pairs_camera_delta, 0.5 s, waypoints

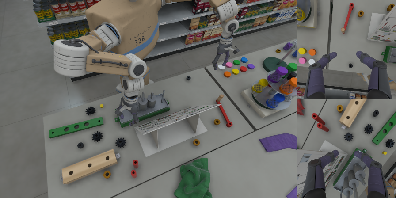R -105 102 767, -20 69 69, -79 -53 30, 40, tips 0 -29 146, 0 28 146. L 426 -198 939, 10 71 69, -85 43 -31, 51, tips 0 34 146, 0 -34 147. Base. Camera 944, 3 -54 -84

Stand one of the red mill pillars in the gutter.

R: position x=-33 y=+168 z=-17 rotation rx=+3.7 ry=-12.2 rz=-22.5 grip=+1 thumb thumb_x=+0 thumb_y=+0 thumb_z=+0 index index_x=+0 index_y=+0 index_z=+0 | L: position x=+0 y=+0 z=+0 grip=+1 index index_x=+0 index_y=-1 index_z=+0 | base forward=+0 left=+0 turn_left=+0.0
